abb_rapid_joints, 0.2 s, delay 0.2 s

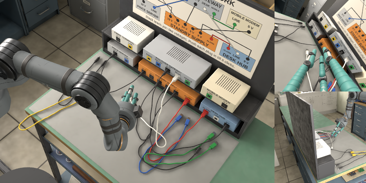R joints 31 45 80 90 47 86 -105, 525 -302 126, 82 45 -35, 30 17 94, 28. Torso joints 909. Base. Camera -140 -830 1257, 48 36 -80, 64 -77 4
MoveAbsJ [31.3,44.8,79.6,90.2,46.8,86.1,-104.8], vmax, fine, tool0;
g_MoveTo 28.3;
Set_torso [909.3];
Set_base [0.0,0.0,0.0];

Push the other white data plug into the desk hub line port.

MoveAbsJ [39.8,32.1,97.1,65.2,38.1,91.5,-100.1], vmax, fine, tool0;
